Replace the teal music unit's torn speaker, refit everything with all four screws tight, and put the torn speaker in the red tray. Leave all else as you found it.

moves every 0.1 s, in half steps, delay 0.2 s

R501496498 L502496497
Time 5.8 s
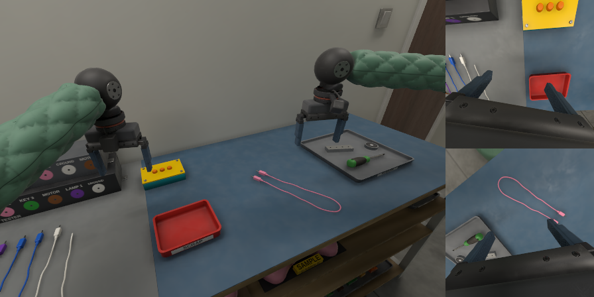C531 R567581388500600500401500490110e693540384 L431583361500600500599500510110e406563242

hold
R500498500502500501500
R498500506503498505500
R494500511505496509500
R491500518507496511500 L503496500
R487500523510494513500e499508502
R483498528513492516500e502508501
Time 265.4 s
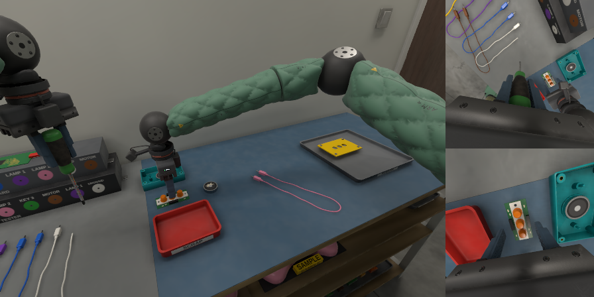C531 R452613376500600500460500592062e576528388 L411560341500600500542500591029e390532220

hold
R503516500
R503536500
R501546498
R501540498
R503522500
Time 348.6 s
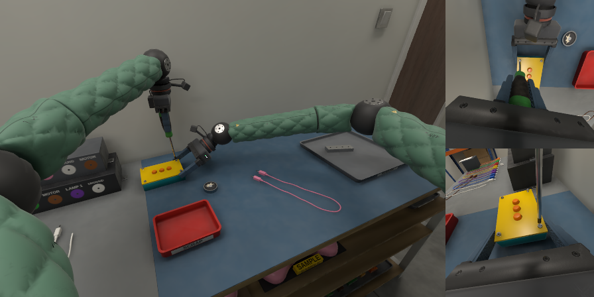C531 R450616410419547464460500592100e617567404 L446579419500600500530500405029e422542295

L506494492500388500500e511500512
L507496495500388500500e513502513
L507496495501390498500e510502510
L508496496501388498500e511500512
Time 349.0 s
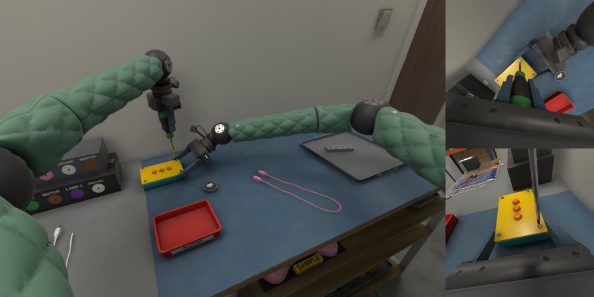C531 R450616410419547464460500592100e617567404 L447580418500600500589500455029e422539294

L507496498500386500500e516500515
L507498501500382500500
L506496502500384500500e518500519
L506496502500384500500
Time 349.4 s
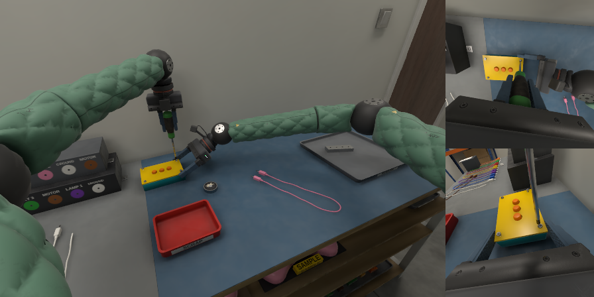C531 R450616410419547464460500592100e617567404 L449580418500600500594500534029e423537293

L505496504500386500500e521496519
L502498504500384500500
L499496504502382501500e519496518
L499498504502382501500
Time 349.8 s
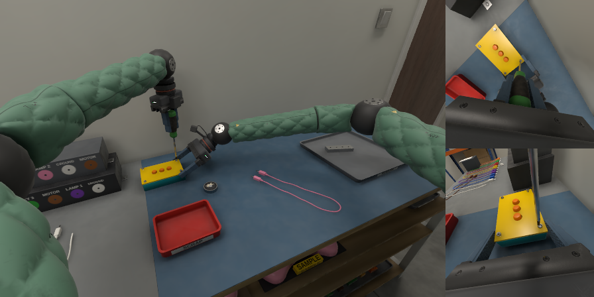C531 R450616410419547464460500592100e617567404 L450580419500600499539500592029e425534294

L498504503503382500500e516500518
L497508500501434498500
L499504494500522500500
L502500491499588502500e505528517
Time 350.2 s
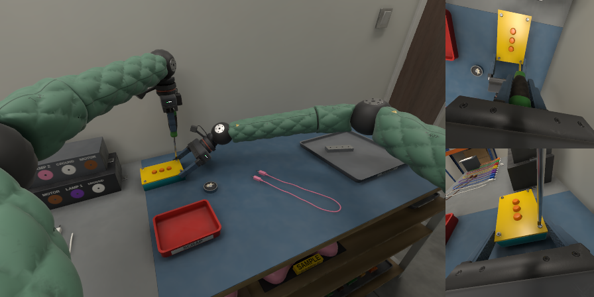C531 R450616410419547464460500592100e617567404 L450580420500600500457500590029e426531295

L502500488500612500500e502528517
L499500489498618499500e502530514
L497500488498618499500e500532513
L496500489498616499500e502530514
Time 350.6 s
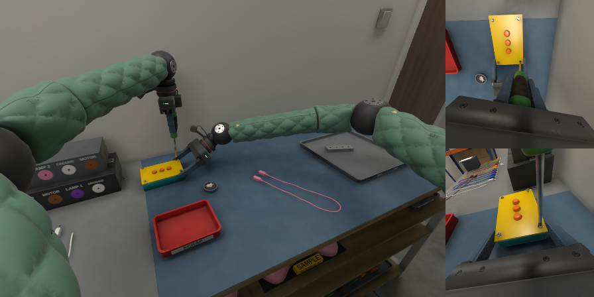C531 R450616410419547464460500592100e617567404 L450581420500600501496499600029e425533294

L495500491497616500500e505530517
L495500491497616500500e504530514
L493500492499614502500e505528517
L492500494497614500500e508528516
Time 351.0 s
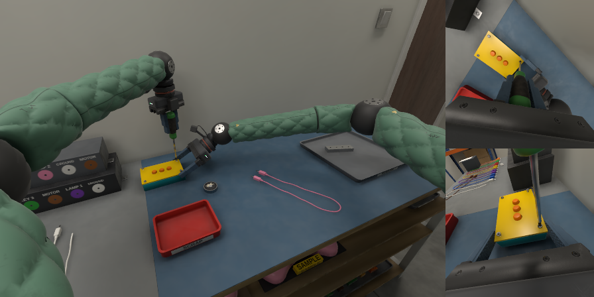C531 R450616410419547464460500592100e617567404 L449581418500600501572499570029e423536293

L491500495497616500500e509528517
L492500497499616502500e509524517
L494500498499614502500e511524519
L493500499499614502500
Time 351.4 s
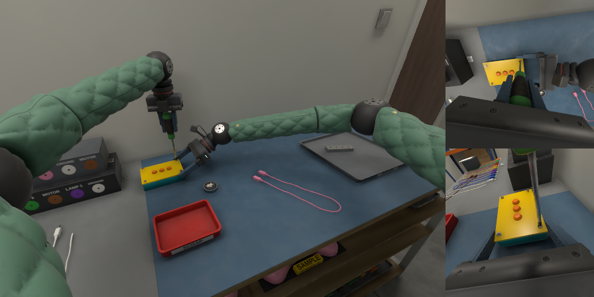C531 R450616410419547464460500592100e617567404 L448581418500600500600500495029e422539293

L494500501499618502500e512524520
L496500502500618500500
L498500503499614502500e517520524
L498500503497614500500
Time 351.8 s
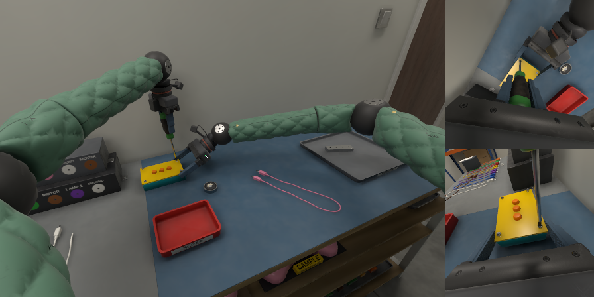C531 R450616410419547464460500592100e617567404 L447581418500600501564500423029e422542294

L499500504498614499500e518516522
L500500503500614500500
L502500501500614500500
R500496497 L504500501499614502500e517518521
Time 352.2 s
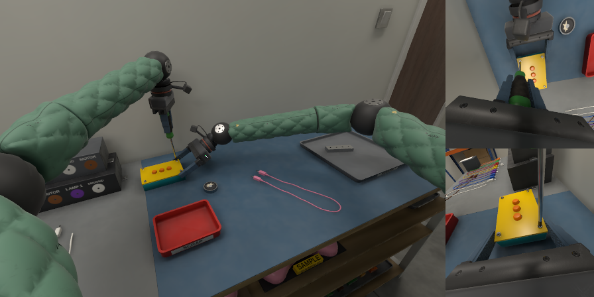C531 R450616410419547464460500592100e617567404 L446581420500600500487500401029e423543296

L504500501497616500500
L504500498497592500500
L501500496498548499500
hold
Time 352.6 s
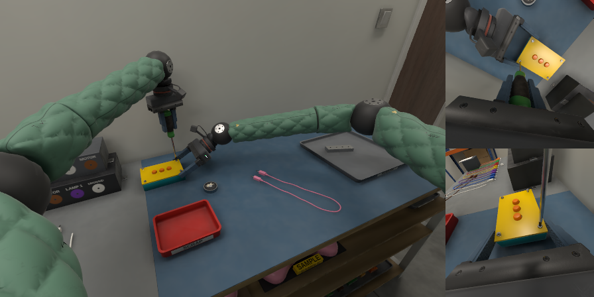C531 R450616410419547464460500592100e617567404 L447581421499600501419500442029e424545297

L498500496
hold
L498498496499478502500
L495492493500442500500e511498512
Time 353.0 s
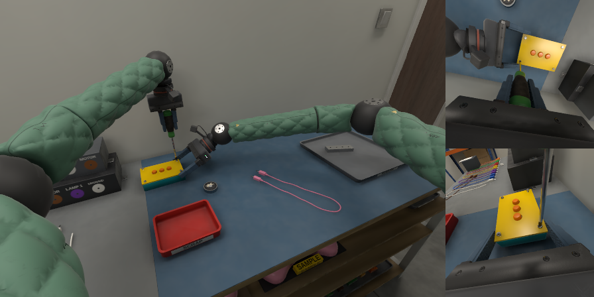C531 R450616410419547464460500592100e617567404 L447581421500600501408500461029e424546297

L492488494500410500500e513494510
L492488491500392500500e512498514
L496494489500386500500e508500509
L496496489500388500500e506502505
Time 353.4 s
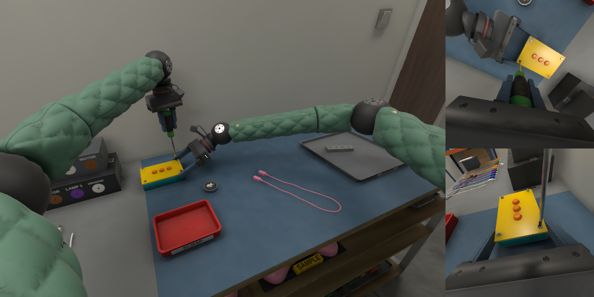C531 R450616410419547464460500592100e617567404 L447580421500600501428500431029e424544297

L499494489500388500500e508504509
L502496488500388500500e508502509
L503496490500390500500e508502506
L503496490500388500500e508506509
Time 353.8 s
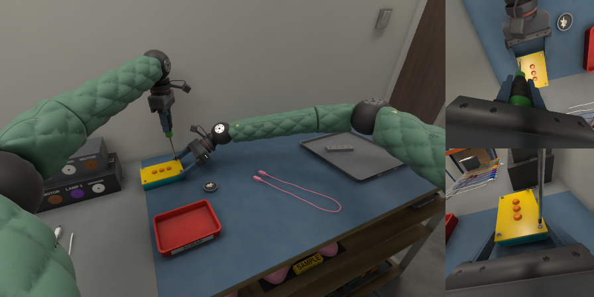C531 R450616410419547464460500592100e617567404 L446580419500600500501500400029e423542295

L505496491500388500500e510504510
L506496492500386500500e511500512
L508496493501390498500e510502510
L507496495501390498500e511502512
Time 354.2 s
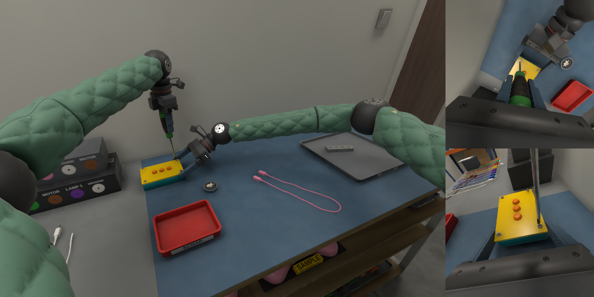C531 R450616410419547464460500592100e617567404 L447580418499600500572500431029e422541294

L507496495500388500500e514500514
L507496498500386500500e516498515
L508498499500384500500
L507496501501382498500e516500518
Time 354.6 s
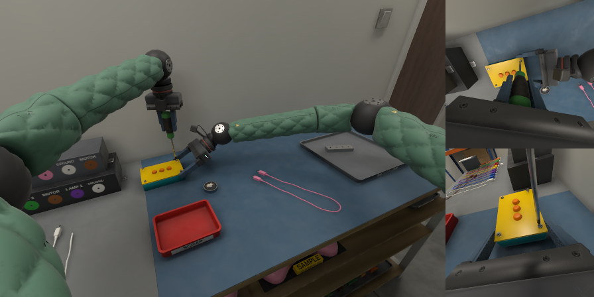C531 R450616410419547464460500592100e617567404 L448580417500600500600500503029e422538293

L506496502500384500500
L505496504500384500500e521498519
L505498504500384500500
L502494504502382501500e519496518
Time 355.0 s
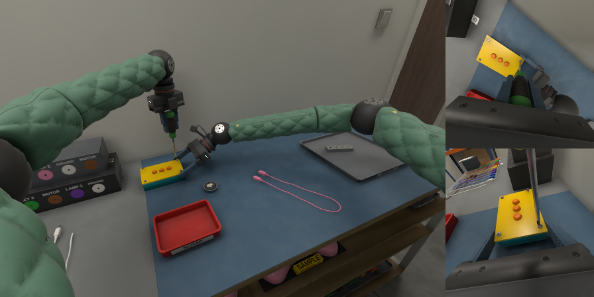C531 R450616410419547464460500592100e617567404 L449580418500600500565500576029e424535294

L499496504502384501500
L496500505501384498500e519498518
L496510502501400498500
L498504499500476500500
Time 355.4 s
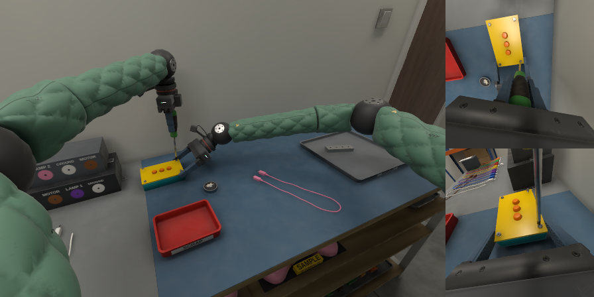C531 R450616410419547464460500592100e617566404 L450580420500600500487500599029e426532295

L503502492499560502500e508526519
L503500490500606500500e503526515
L500500487500614500500e498530512
L497500488498616499500e500534516
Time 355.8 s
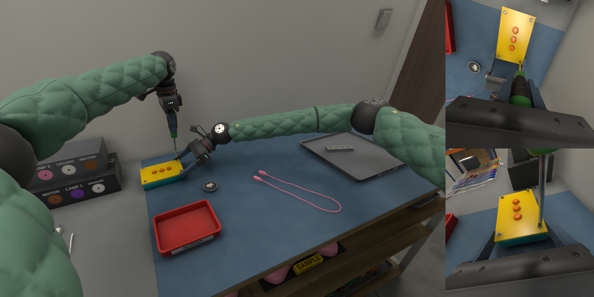C531 R450616410419547465460500592100e617567404 L450581420500600500467500594029e426532295

L496500489497616500500e503532515
L496500489497618500500e503532515
L495500491497616500500e505530517
L492500491497614500500e504528514
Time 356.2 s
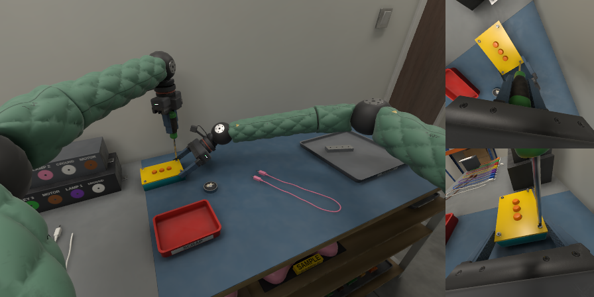C531 R450616410419547464460500592100e617567404 L450581419500600501546499589029e424535294

L491500493497618500500e508528519
L492500494499616502500e506528518
L492500497499614502500e509526517
L491500498499618502500e511524519
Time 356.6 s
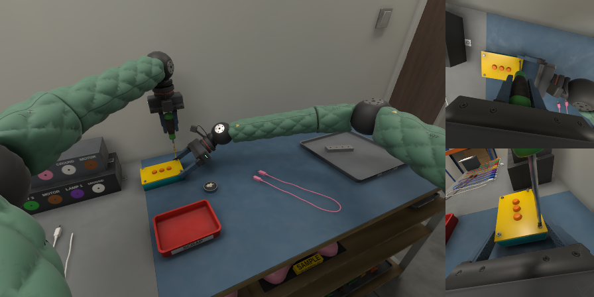C531 R450616410419547464460500592100e617567404 L449581418500600501597499525029e422538293

L491500498499616502500e511524519
L493500499499616502500e512524520
L494500501499616502500
L496500502499618502500e515522522
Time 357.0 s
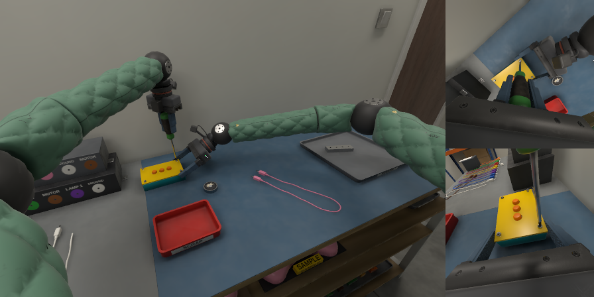C531 R450616410419547464460500592100e617567404 L447581418500600500590500456029e422541294

L498500503499614502500
L499500504500618500500e517520524
L500500503500614500500
L502500501500614500500e516520525
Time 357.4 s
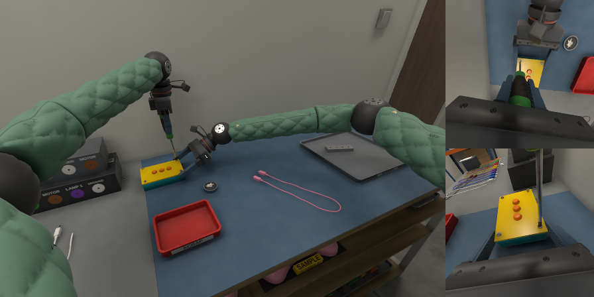C531 R450616410419547464460500592100e617567404 L446581419500600501518501402029e422543295

L503500502499618502500
L504500501497616500500e520518526
L504500501498608499500
L501500498498568499500
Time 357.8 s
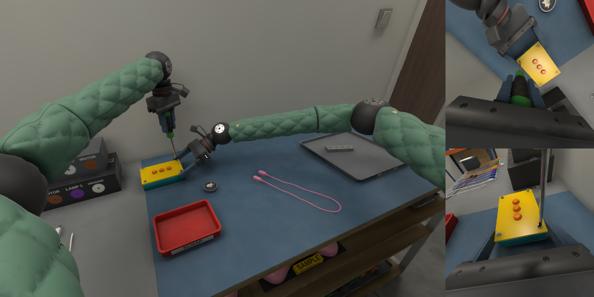C531 R450616410419547464460500592100e617567404 L447581421500600501440500420029e423545296

hold
L499500494500504500500
hold
hold
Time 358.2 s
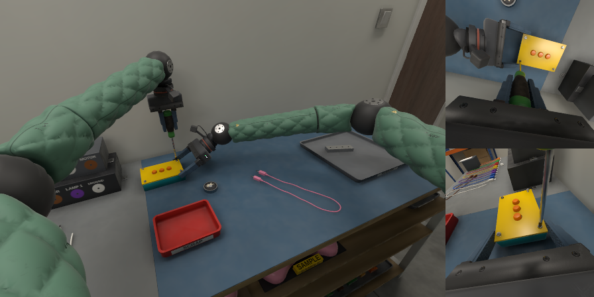C531 R450616410419547464460500592100e617567404 L447581421500600501408500460029e424546297

L495494496497460500500e518498517
L494490495498420499500
L493488492500396500500
L495492491499390502500e511500509
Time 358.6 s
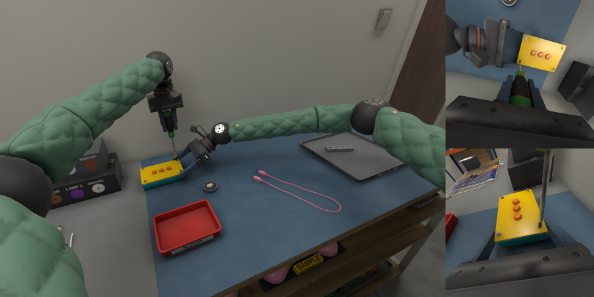C531 R450616410419547464460500592100e617567404 L447581421500600501412500452029e424546297

L496494489500386500500e508496506
L497494488500388500500e506498505
L499496489500390500500e507504508
L502496488500388500500e508504509
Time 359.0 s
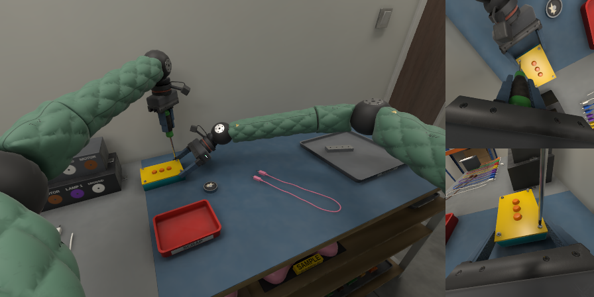C531 R450616410419547464460500592100e617567404 L446580420500600500472500404029e423543296

L503498490500390500500e508504509
L505496491500388500500e510504510
L506496492500388500500e511500512
L506496492500390500500e511500512
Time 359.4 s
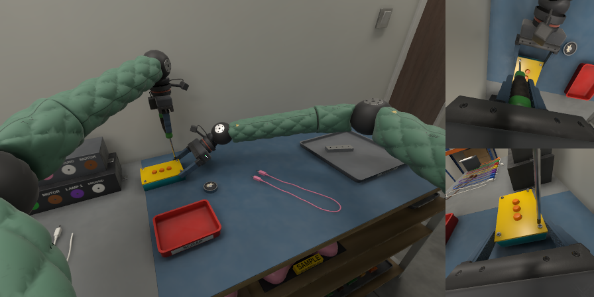C531 R450616410419547464460500592100e617567404 L446580418499600500548500412029e422541294

L508496493501388498500e510500510
L507496495501390498500e512502514
L508496496500388500500e514502514
L507496498500386500500e516500518
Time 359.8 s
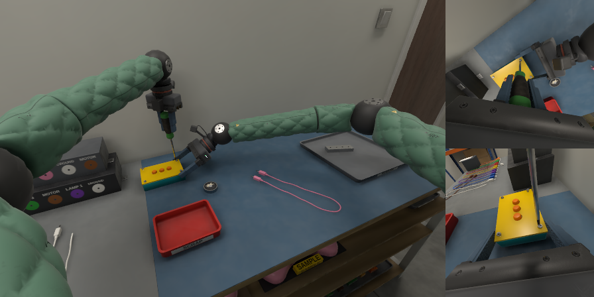C531 R450616410419547464460500592100e617567404 L448580417500600500596500473029e422539293

L507496501500384500500
L506494502500382500500e519498518
L506496502500382500500
L505496504502382501500e521494519
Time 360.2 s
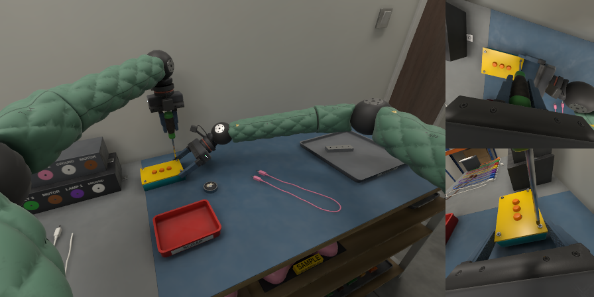C531 R450616410419547464460500592100e617567404 L449580418500600500586500551029e423537293

L502498504500384500500
L501496506500382500500e522498520
L499498504503384500500
L496504505502384501500e519500518
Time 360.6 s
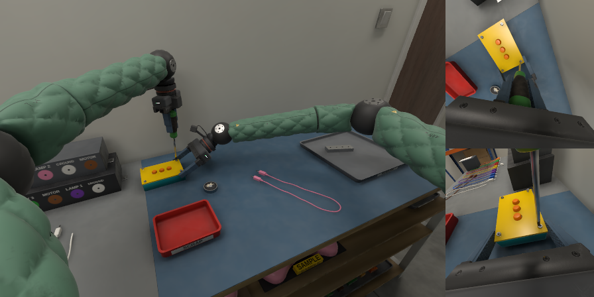C531 R450616410419547464460500592100e617567404 L450580419500600499518501598029e425533294

L497508500500434500500
L501504496500524500500
L503500490500588500500e502530517
L502500488500612500500e500530513
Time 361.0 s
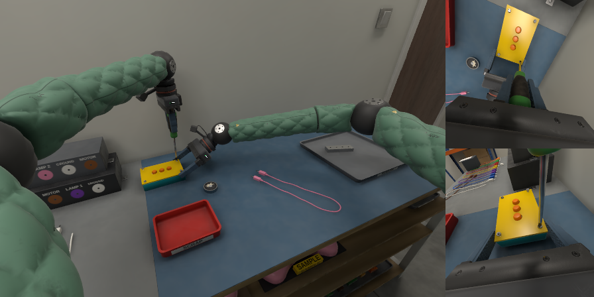C531 R450616410419547464460500592100e617567404 L450581421500600500449500586029e427531295

L499500489498616499500e502530514
L497500488498618499500e500532513
L496500489498616499500e500532513
L494500488497618500500e502532514
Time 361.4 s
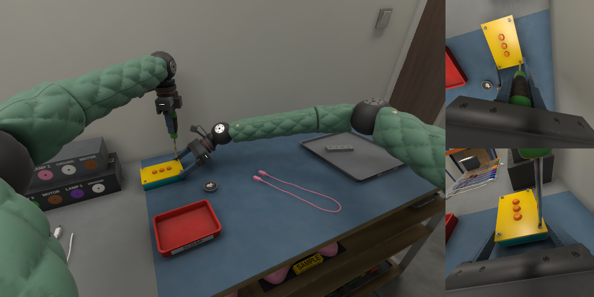C531 R450616410419547464460500592100e617567404 L450581419500600501517499599029e425534294

L495500491497616500500e506530518
L493500492497616500500e508530519
L492500494497616500500e508528516
L491500495499618502500e508526519
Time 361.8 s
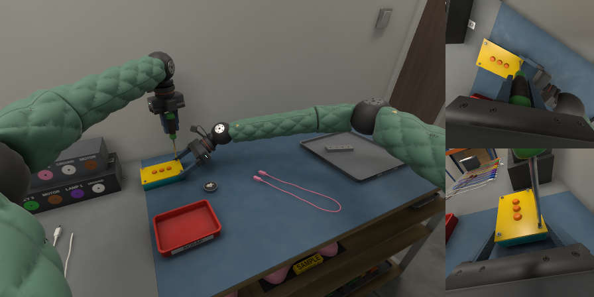C531 R450616410419547464460500592100e617567404 L449581418500600501584499554029e423537293

L491500495499616502500e508526516
L491500498499616502500e511526519
L493500499499614502500e512524520
L494500501499616502500
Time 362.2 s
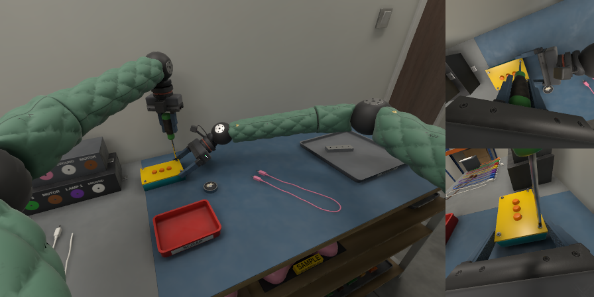C531 R450616410419547464460500592100e617567404 L448581418500600501597500474029e422540293

L496500502499618502500e516522525
L496500502499614502500
L498500503500616500500e516522525
L498500503498614499500
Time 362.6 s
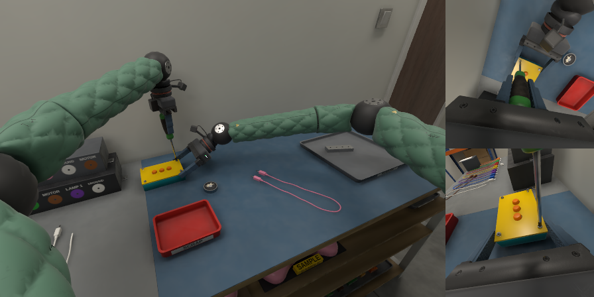C531 R450616410419547464460500592100e617567404 L447581418500600501556501417029e422542294

L500500503497616500500e520518523
L503500502499616502500
L504500501499616502500e518516522
L504500501497614500500
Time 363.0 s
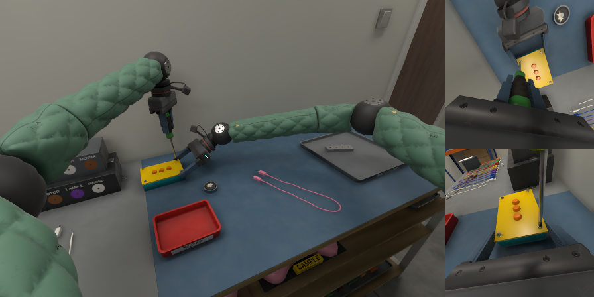C531 R450616410419547464460500592100e617567404 L446581420500600501467501405029e423544296

L504500498498590499500
L501500496498548499500
hold
hold
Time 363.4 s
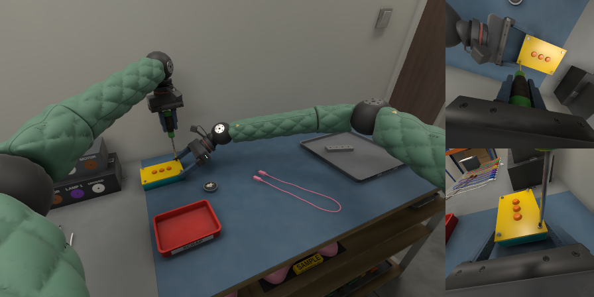C531 R450616410419547464460500592100e617567404 L447581421500600501410500455029e424546297

hold
L497494495497460500500e516498515
L494490495497422500500
L493488492500400500500
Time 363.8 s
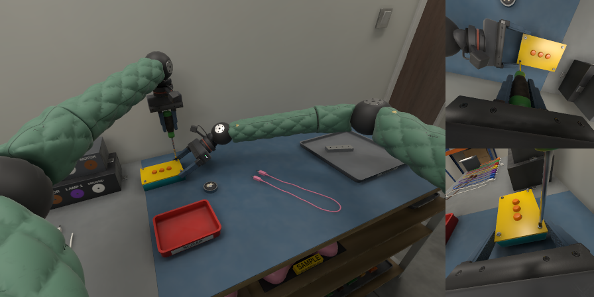C531 R450616410419547464460500592100e617567404 L447581421500600501408501461029e423546297

L495492491500390500500e508500509
L496494489500390500500e508500509
L497494490500390500500e510498510
L499496489500388500500e508500509
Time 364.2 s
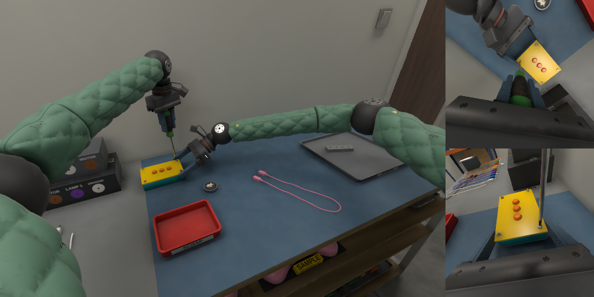C531 R450616410419547464460500592100e617567404 L446580420500600500451500413029e423544296

L502494488500388500500e506502505
L504498488500392500500e508504512
L505498491500388500500e510504510
L505496491500388500500e510502510
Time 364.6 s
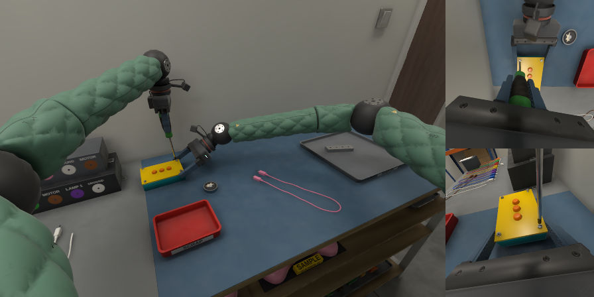C531 R450616410419547464460500592100e617567404 L446580419500600500528500404029e422542295

L506496492500390500500e510502510
L508496493500390500500e511500512
L507496495500390500500e514498514
L508496496500390500500e516498515
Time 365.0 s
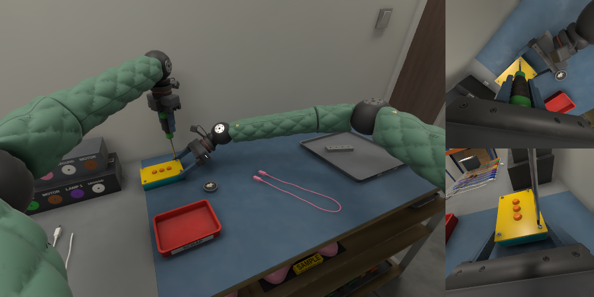C531 R450616410419547464460500592100e617567404 L447580417500600500588500453029e422540294

L508496499500388500500e516502515
L508496499501384498500
L506494502501384498500e516502518
L505496504500384500500
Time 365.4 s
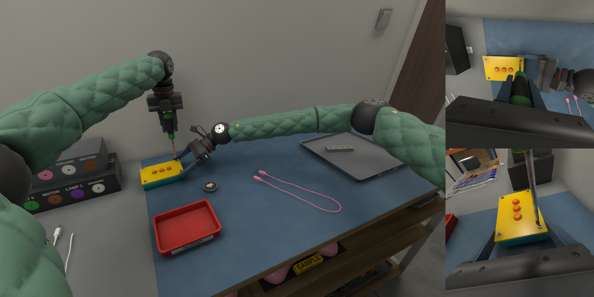C531 R450616410419547464460500592100e617567404 L449580417500600499595500531029e423537293

L505496504500382500500e522494520
L503498502500384500500
L499496504502382501500
L498498506502382501500e521498522
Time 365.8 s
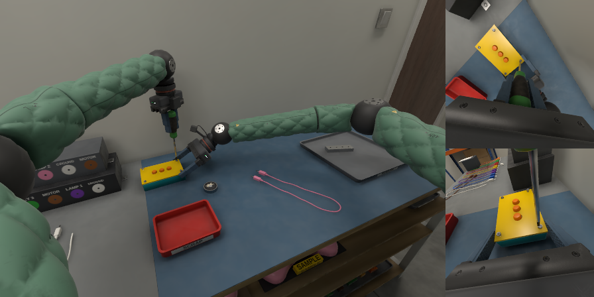C531 R450616410419547464460500592100e617567404 L450580419501600499541500591029e425535294

L498504506500382500500
L499506502500422500500
L501506496500512500500e509518515
L502500488500584500500
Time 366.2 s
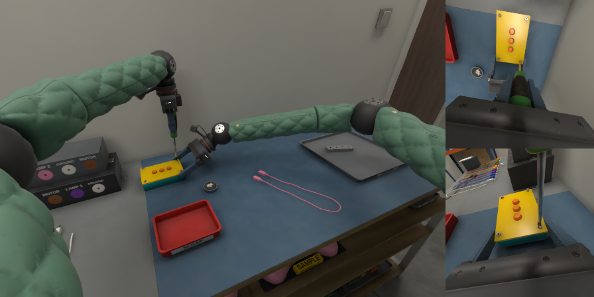C531 R450616410419547464460500592100e617567404 L450581420500600500459500591029e427531295

L500500487500612500500e498530512
L499500489498616499500e502532514
L497500488497618500500e503530515
L497500488497618500500e502532514
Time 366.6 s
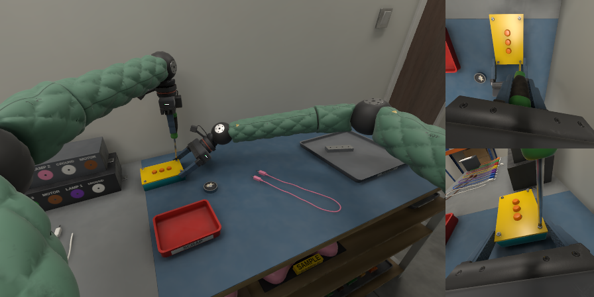C531 R450616410419547465460500592100e617567404 L450581420500600501494499600029e425533294

L494500488497618500500e502532514
L492500491497614500500e505530517
L493500492497614500500e508526516
L492500494497616500500e508528516
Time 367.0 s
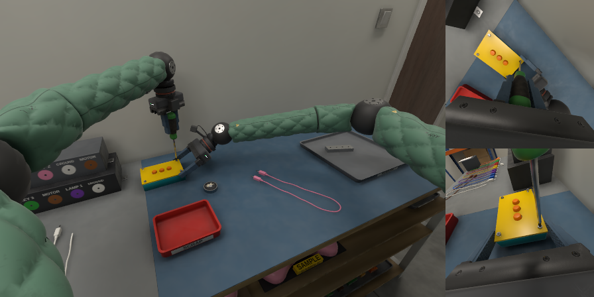C531 R450616410419547464460500592100e617567404 L450581418500600501570499571029e423536293

L491500495499616502500e508526516
L491500495499616502500e509524520
L491500498499616502500e511526522
L493500499499614502500e513526523
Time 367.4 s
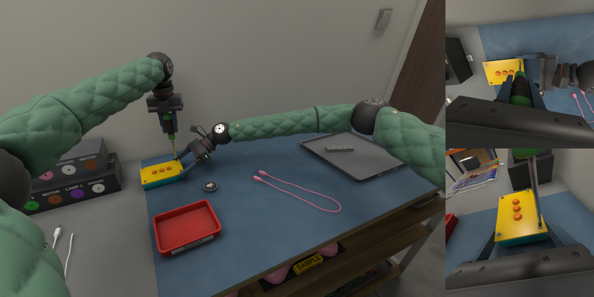C531 R450616410419547464460500592100e617567404 L448581418500600501600500497029e422539293

L493500502499618502500
L494500501499618502500e514520521
L496500502499618502500
L498500503499616502500
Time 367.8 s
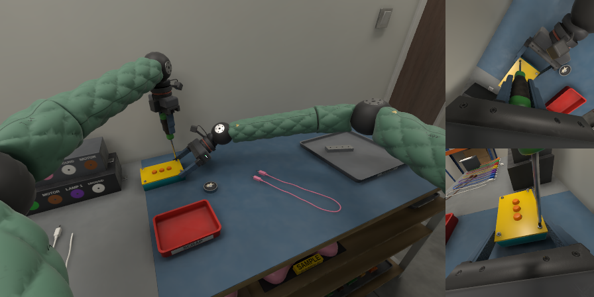C531 R450616410419547464460500592100e617567404 L447581418500600501566500425029e422542294

L499500504497616500500e520522526
L500500503497616500500
L503500502500616500500e517518524
L504500501498616499500
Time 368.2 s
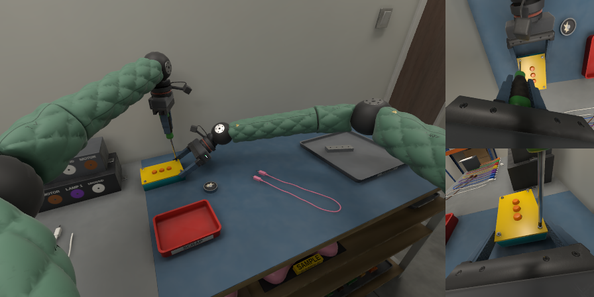C531 R450616410419547464460500592100e617567404 L446581420500600501489501401029e423544296

L504500501497616500500e520516523
L504500498499594502500
L502500497500552500500
L498500496498516499500
